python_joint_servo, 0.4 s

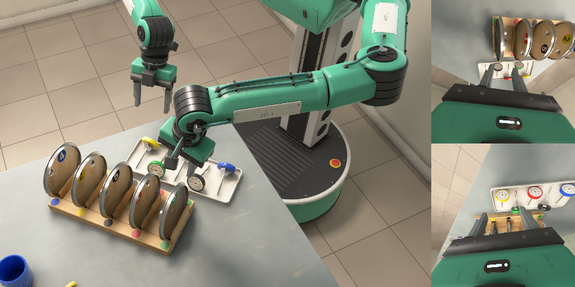R joints 95 26 -104 99 -101 66 47, 633 -39 157, 28 13 -95, -49 87 -2, 73. L joints 99 32 -101 68 106 -79 49, 747 216 235, 5 -18 -98, 25 -95 18, 40. Torso joints 643. Camera 1144 724 1095, -45 -45 -77, -72 70 1
right.servo_j([1.665, 0.447, -1.808, 1.721, -1.770, 1.156, 0.820])
right.gripper.move(0.073)
left.servo_j([1.737, 0.561, -1.766, 1.184, 1.855, -1.379, 0.852])
left.gripper.move(0.040)
torso.move(0.643)

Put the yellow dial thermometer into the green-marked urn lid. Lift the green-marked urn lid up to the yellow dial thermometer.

right.servo_j([1.583, 0.416, -1.836, 1.672, -1.867, 1.120, 1.000])
left.servo_j([1.692, 0.551, -1.766, 1.172, 1.828, -1.337, 0.849])
